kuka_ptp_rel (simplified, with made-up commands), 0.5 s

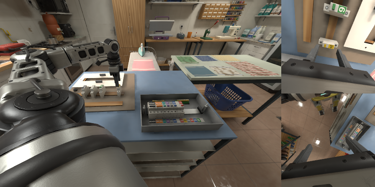R joints 159 17 -106 84 -26 104 -114, 279 -42 443, 0 0 -100, 0 100 0, 110. L joints 74 96 -71 95 92 -92 -39, 331 539 108, 0 0 -100, 63 78 0, 57. Torso joints 451. Base. Head 48 39. Camera 97 64 426, 52 58 -63, 74 -67 0

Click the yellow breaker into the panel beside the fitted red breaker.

L: PTP_REL {A1 -3.01, A2 -0.37, A3 -2.89, A4 -0.23, A5 -0.41, A6 5.85, A7 0.58}
L: GRIP(58.0)
